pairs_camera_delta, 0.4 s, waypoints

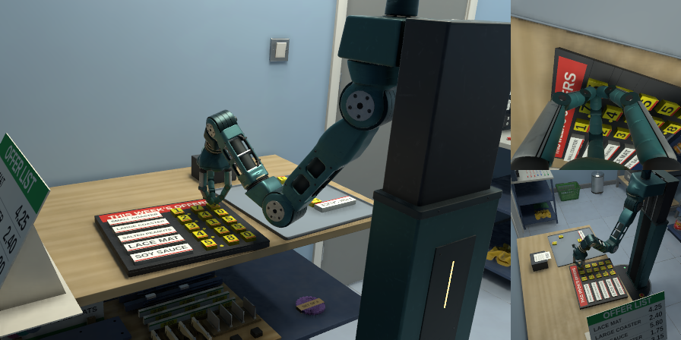R -120 80 1449, -5 95 32, 30 32 -90, 1, tips 0 -8 153, 9 5 153, -7 4 153. Base. Camera 1377, 5 -95 -32

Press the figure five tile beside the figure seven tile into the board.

position x=-1 y=+16 z=+5 grip=-1 thumb thumb_x=+0 thumb_y=+5 thumb_z=-2 index index_x=-6 index_y=-4 index_z=-3 middle middle_x=+8 middle_y=-4 middle_z=-4 | base forward=+0 left=+0 turn_left=+0.0
